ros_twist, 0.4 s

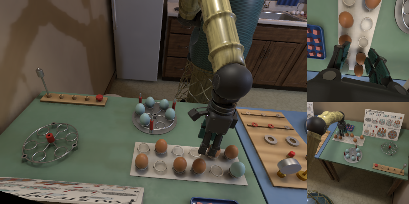R 876 76 99, -1 0 -100, -98 -20 1, 53. Base. Camera 1285 32 541, -73 -27 -62, -39 92 6

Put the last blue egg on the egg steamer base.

twist: {linear: {x: 0.018, y: 0.206, z: -0.006}, angular: {x: 0.02, y: -0.01, z: 0.40}}
gripper: {position: 0.053}
cmd_vel: {linear: {x: 0.000, y: 0.000}, angular: {z: 0.000}}
